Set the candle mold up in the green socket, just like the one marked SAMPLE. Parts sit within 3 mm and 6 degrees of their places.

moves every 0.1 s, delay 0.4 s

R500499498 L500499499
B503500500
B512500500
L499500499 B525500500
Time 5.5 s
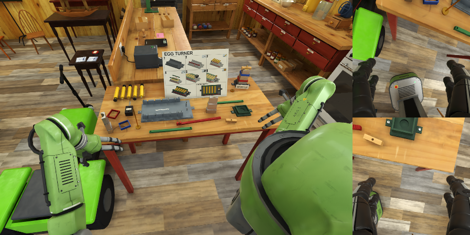C547 R623650387496595529595494531126t518426647i518574647m482574647r482426647e580621314 L427649340512595529591478534126t518574647i518426647m482426647r482574647e440624256

R497499502 B537500501
B545500501
B550500501
B551500501
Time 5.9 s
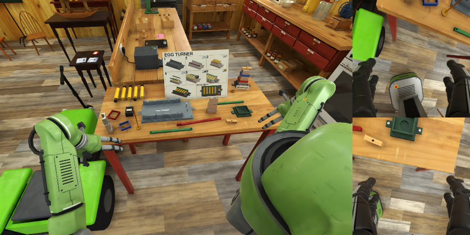C547 R623650387496595530595494531126t518426647i518574647m482574647r482426647e579621315 L426649341512595530591478534126t518574647i518426647m482426647r482574647e439624257

B548500501
B541500501
B532500500
B520500500
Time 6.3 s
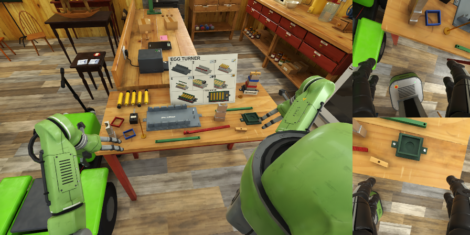C547 R623650387496596529595494531126t518426647i518574647m482574647r482426647e581621311 L427650340512595529591478534126t518574647i518426647m482426647r482574647e442624253

hold
hold
R501498496
hold
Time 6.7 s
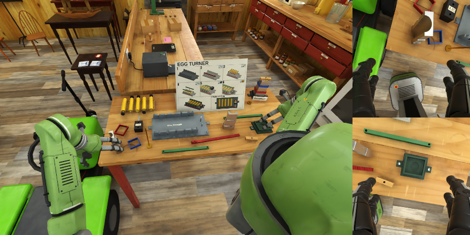C548 R624650386496596529595494531126t518426647i518574647m482574647r482426647e581621311 L427649339512595529591478534126t518574647i518426647m482426647r482574647e441624253

hold
hold
hold
hold
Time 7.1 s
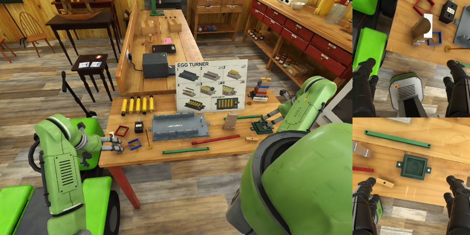C547 R623649386496595530595494531126t518426647i518574647m482574647r482426647e579621315 L427649340512595529591478534126t518574647i518426647m482426647r482574647e440624256

hold
R496498497500497495500t500501500i500499500m500499500r500501500
R491497499500493489500t500507500i500494500m500494500r500506500
R483497500500489482500t500512500i500488500m500488500r500512500
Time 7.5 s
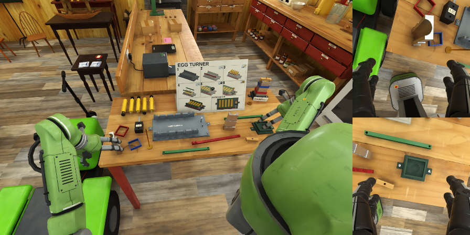C547 R623650386496596529595494531126t518426647i518574647m482574647r482426647e580621314 L427649340512595529591478534126t518574647i518426647m482426647r482574647e440624255

R478496501500485476500t500511500i500489500m500489500r500511500
R473496500499482471500t500508499i500490499m500490499r500510499
R471495498499481468500t500506500i500489500m500489500r500511500
R471494497499480467500t500505500i500489500m500489500r500511500 L500499498
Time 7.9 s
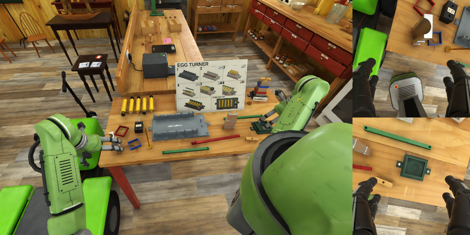C547 R621649387504595529591484537122t518431647i518569647m482569647r482431647e577623314 L427649340512595529591478534126t518574647i518426647m482426647r482574647e440624256

R471494497498480467500t500506500i500488500m500488500r500512500
R471494497498480467500t500507500i500489500m500489500r500511500
R470494497498479467500t500508500i500488500m500488500r500511500
R470494496498479467500t500508500i500488500m500488500r500512500
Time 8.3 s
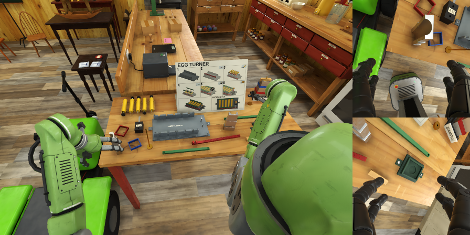C547 R611647387535587534565452558096t518443647i518554647m482554647r482446647e562633309 L427649340512595529591478534126t518574647i518426647m482426647r482574647e440624256

R470494496498479467500t500509500i500488500m500488500r500512500
R471495495498479467500t500509500i500488500m500488500r500512500
R471494495498479467500t500509500i500488500m500488500r500512500
R471494495498479467500t500512500i500488500m500488500r500513500
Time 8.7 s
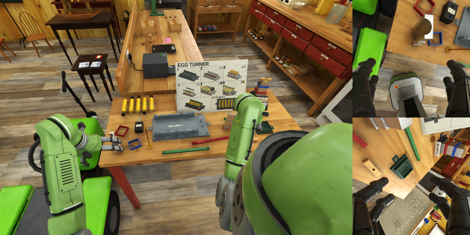C547 R600644387559566546518434573073t518452647i518540647m482540647r482459647e548643297 L427649340512595529591478534126t518574647i518426647m482426647r482574647e440624256

R472494495498479467500t500512500i500494500m500494500r500506500
R472495495498479467500t500512500i500495500m500495500r500505500
R472495495498479467500t500506499i500498499m500498499r500502499
R472494495499479467500t500508497i500485495m500485495r500515495
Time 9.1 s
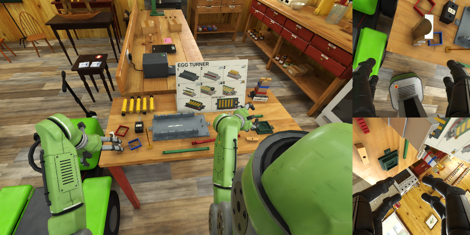C547 R589641386568538563466441573047t518463647i518526647m482526647r482474647e540649278 L427649340512595529591478534126t518574647i518426647m482426647r482574647e441624256

R472494495499479466500t500502500i500499500m500499500r500501500
R472495494499480466500t500503501
R471495494499480466500
R470495495500481466500t500507498i500489496m500489496r500511496
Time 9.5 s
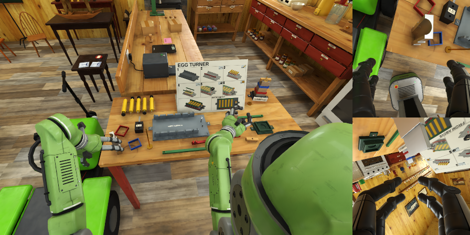C547 R577637385558511581425469558027t518476646i518519646m482519646r482481646e538650261 L427649341512595529591478534126t518574647i518426647m482426647r482574647e440624256

R470496495500481466500t500501500i500501500m500501500r500499500
R471495495501482467500
R473494495501484468500e493496497
R472493496502484468500
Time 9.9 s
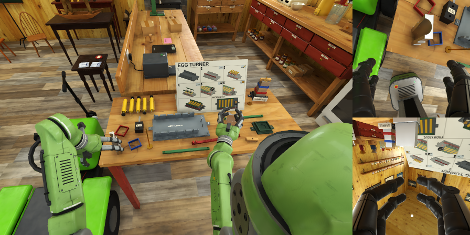C547 R564634383533490594407512534022t518480646i518518646m482518646r482482646e537648249 L427649341512595529591478534126t518574647i518426647m482426647r482574647e440624256

R470494496503484467500
R469496495503484465500
R469495495504484465500
R468494495504483465500
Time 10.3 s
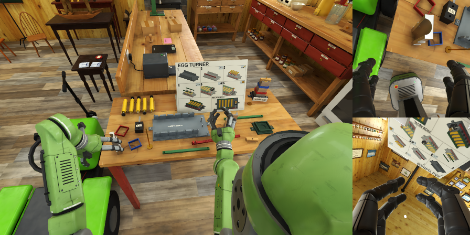C547 R550632382503481598417554513021t518481646i518518646m482518646r482482646e535648244 L427650341512595529591478534126t518574647i518426647m482426647r482574647e440624256

R468494495504483465500
R469494495505483465500
R469494496505482465500
R470494496505482465500
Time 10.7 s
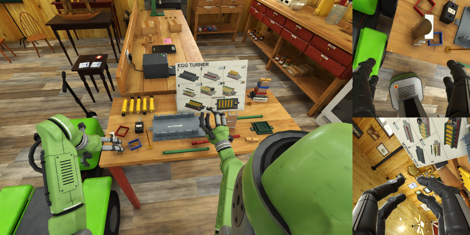C547 R536630380472483594451587501022t518481646i518519646m482519646r482481646e533648246 L427650341512595529591478534126t518574647i518426647m482426647r482574647e440624256

R470494496505482465500
R470494495505482466500
R470494495505482466500
R469494495505481466500
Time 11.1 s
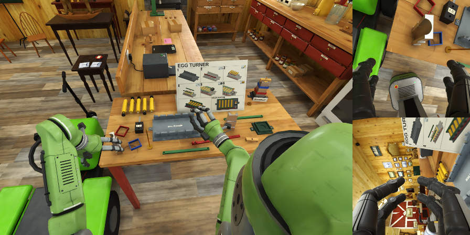C547 R522629377445498584499600502022t518481646i518519646m482519646r482481646e534649252 L427650341512595529591478534126t518574647i518426647m482426647r482574647e440624256

R469495495505480466500
R469496494504480467500
R468498494504480467500
R467501493505480467500
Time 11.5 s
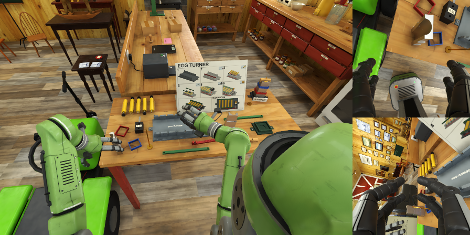C547 R509628375431523569544588515022t518481646i518519646m482519646r482481646e538649263 L427650341512595529591478534126t518574647i518426647m482426647r482574647e440624256

R466503492505479467500
R465508491503478468500
R465513491502478468500
R467516491501479470500
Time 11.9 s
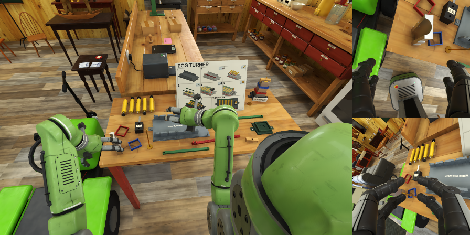C547 R495628372432552552573558537022t518481646i518519646m482519646r482481646e539647280 L427650340512595529591478534126t518574647i518426647m482426647r482574647e440624256

R470516491501481473500
R480511493501487481500
R491504496500494491500
Re502489493
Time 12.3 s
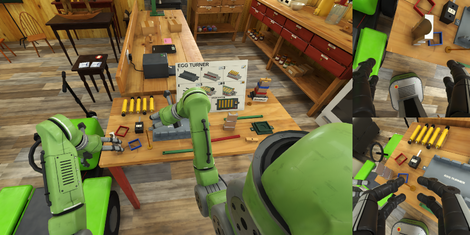C547 R482633369449578537576521562022t518481646i518519646m482519646r482481646e531641294 L427650340512595529591478534126t518574647i518426647m482426647r482574647e441624256

Re504491492
Re504492491
Re504492491
R500500498
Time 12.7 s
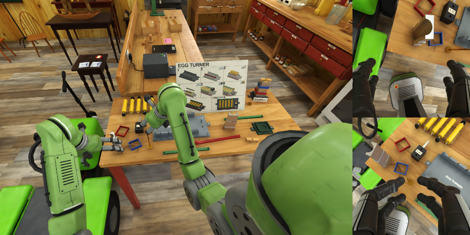C547 R475637367463588530568504573022t518481646i518519646m482519646r482481646e523637299 L427650340512595529591478534126t518574647i518426647m482426647r482574647e441624256

hold
Re505492491
hold
hold
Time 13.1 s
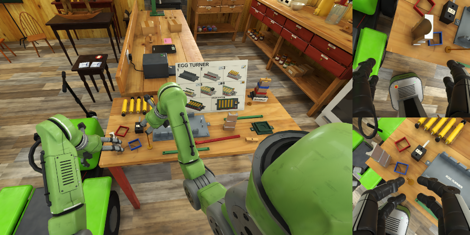C547 R475637367462588530568505573022t518481646i518519646m482519646r482481646e522637299 L427650340512595529591478534126t518574647i518426647m482426647r482574647e441624256

R496501498500497497500
R492504497500495493500
R493503497501496494500
hold
hold
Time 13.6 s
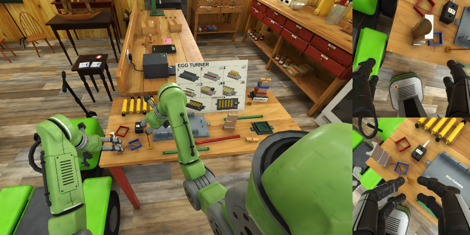C547 R475638366462588530568504573022t518481646i518519646m482519646r482481646e523637299 L427650340512595529591478534126t518574647i518426647m482426647r482574647e441624256

hold
hold
hold
R498505500e501500498
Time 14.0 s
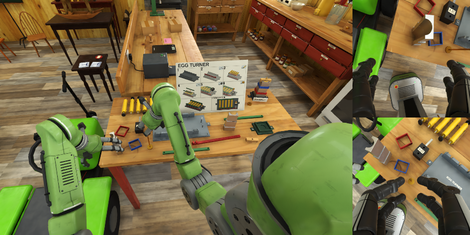C547 R473639366467590529565500576022t518481646i518519646m482519646r482481646e521636299 L427650340512595529591478534126t518574647i518426647m482426647r482574647e441624256

R496512502e502501497
R494520504e502505495
R492527506
R491532507
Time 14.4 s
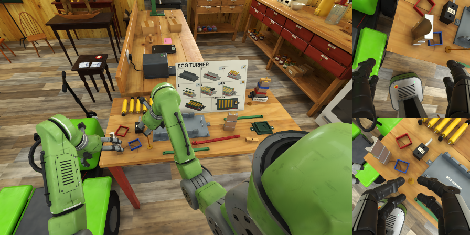C547 R473639366466590529565500576022t518481646i518519646m482519646r482481646e520636299 L427650340512595529591478534126t518574647i518426647m482426647r482574647e441624256

R490533508
R490530507
R492526505t500502500i500498500m500498500r500502500
R494518503t500506498i500492497m500492497r500508497
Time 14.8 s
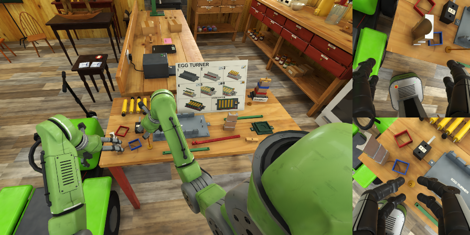C547 R470649368467590528565500576022t518481646i518519646m482519646r482481646e521638297 L427650340512595529591478534126t518574647i518426647m482426647r482574647e441624256

R496512502t500501500i500499500m500499500r500502500
R498506501t500506498i500491497m500491497r500509497
Rt500512495i500482493m500482493r500518493
R500499499t500501500i500498500m500498500r500502500
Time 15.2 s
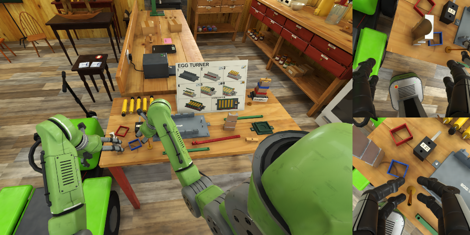C547 R467661371467590528565500576020t518482646i518518646m482518646r482482646e522641295 L427650340512595529591478534126t518574647i518426647m482426647r482574647e441624256

Rt500494503i500509504m500508504r500492504
Rm500510504r500490504
Rm500507502r500493502
Rm500502500r500498500
